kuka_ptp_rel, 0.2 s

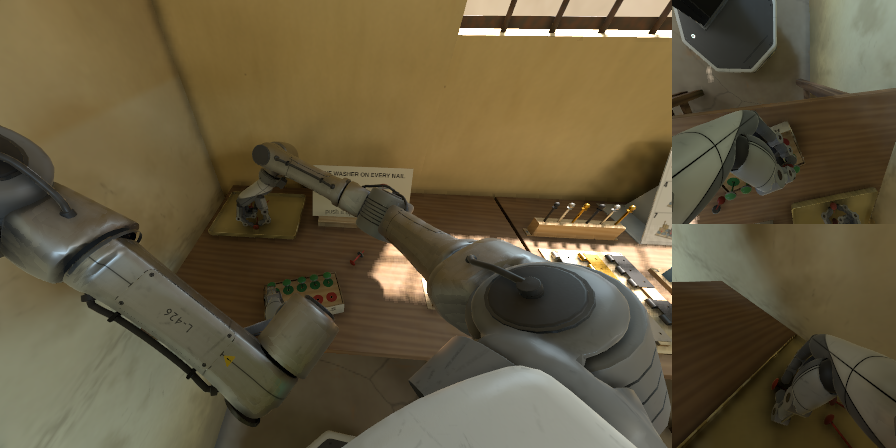R joints 55 32 -33 68 82 -78 -33, 741 -170 840, -17 8 -98, 42 91 0, 3, tips 17 37 122, 18 65 124, 7 47 80, -11 43 71. L joints 106 8 -110 135 46 -86 -28, 433 -101 912, 96 -13 -26, 26 -2 96, 2, tips 17 -39 134, 27 -56 136, 7 -59 135, -12 -47 60. Torso joints 683. Base. Head -34 43. Camera 125 -49 1387, 60 -41 -69, -57 -82 0

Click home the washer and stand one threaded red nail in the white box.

R: GRIP(0.4)
R: SET_thumb({thumb_x 0.5, thumb_y 1.7, thumb_z 0.5})
R: SET_index({index_x 0.0, index_y -1.5, index_z 0.0})
L: PTP_REL {A1 0.10, A2 1.19, A3 1.21, A4 -0.10, A5 2.12, A6 2.03, A7 -1.88}
L: GRIP(3.0)
L: SET_thumb({thumb_x 1.5, thumb_y 9.6, thumb_z 3.0})
L: SET_index({index_x 1.9, index_y -5.6, index_z 2.0})
L: SET_middle({middle_x 0.4, middle_y -4.1, middle_z 2.0})
